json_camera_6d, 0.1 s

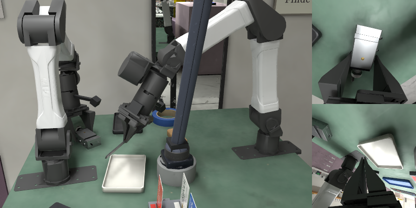R -79 95 832, -51 85 10, 83 52 -21, 3. L -229 100 960, 13 97 22, -74 24 -62, 54. Camera 1317, 0 -93 -37
{"right": {"position": [-0.079, 0.095, 0.832], "rotation": [0.235, 0.025, 0.972, 0.828, 0.519, -0.214], "gripper": 0.003}, "left": {"position": [-0.229, 0.100, 0.960], "rotation": [0.655, 0.082, -0.751, -0.744, 0.242, -0.623], "gripper": 0.054}}

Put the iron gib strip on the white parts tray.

{"right": {"position": [-0.082, 0.106, 0.825], "rotation": [0.088, 0.018, 0.996, 0.887, 0.453, -0.086], "gripper": 0.000}, "left": {"position": [-0.227, 0.099, 0.961], "rotation": [0.570, 0.112, -0.814, -0.814, 0.209, -0.541], "gripper": 0.043}}
